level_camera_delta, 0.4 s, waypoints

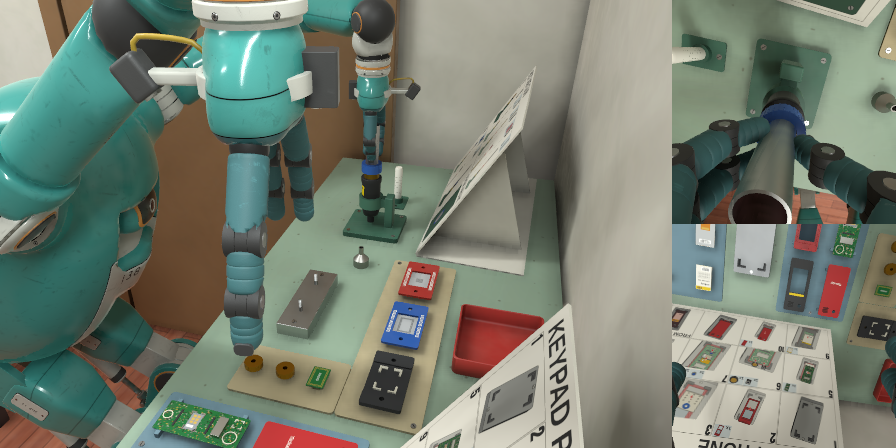R -45 195 308, 0 100 0, 9 0 100, 126, tips 0 -75 146, 12 74 147, -12 74 147. L 63 387 962, 1 100 3, -15 3 -99, 13, tips 0 13 145, 12 -17 146, -12 -17 146. Base. Camera 552, -1 49 87, 100 1 0

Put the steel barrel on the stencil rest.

R500500500 L500493500500500500487t500474486i500521491m500521491 B500500500
